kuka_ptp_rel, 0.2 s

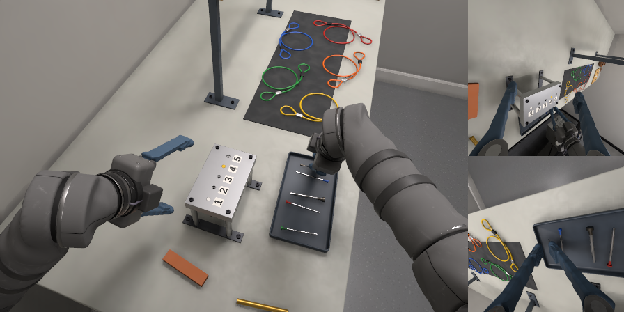R joints 75 2 -90 41 -129 66 111, 762 -12 40, 39 12 -91, -91 -6 -40, 13. L joints 14 27 -20 137 148 122 81, 514 223 159, 71 1 -71, 71 1 71, 124. Camera 282 -23 650, 53 27 -80, 45 -89 0

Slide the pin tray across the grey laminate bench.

R: PTP_REL {A1 -0.08, A2 -0.12, A3 0.14, A4 -0.43, A5 0.25, A6 -0.04, A7 -0.38}
